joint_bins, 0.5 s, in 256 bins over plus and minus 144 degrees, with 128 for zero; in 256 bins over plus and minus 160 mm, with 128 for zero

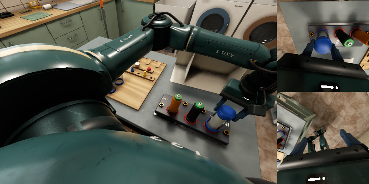R joints 0 122 12 123 -57 82 -123, 326 -336 295, 1 -1 -100, -38 -92 1, 110. L joints 90 17 -91 90 -90 89 80, 458 20 152, 0 0 -100, -12 99 0, 53. Torso joints 430. Base. Head 50 49. Camera 79 59 515, 42 50 -76, 76 -65 0

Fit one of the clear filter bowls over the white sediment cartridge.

128 128 128 128 128 128 128 255 128 128 128 128 128 128 76 105 129 128 128 128 128 128
